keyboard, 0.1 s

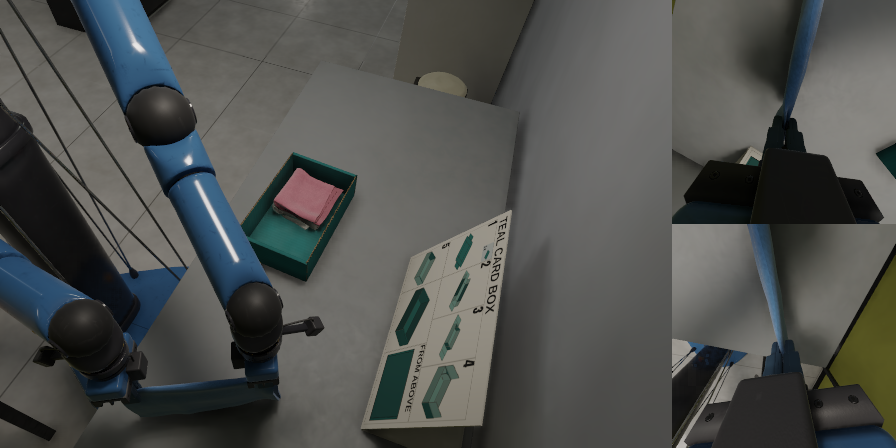R -295 803 225, 2 100 -9, 15 -9 -98, 5. L -73 802 257, 2 100 -10, -15 10 98, 7. Base. Camera 934, 5 80 60, 100 -6 0

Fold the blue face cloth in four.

R> a1 f3 w5 k1 x1 L> f3 w6 k1 x2
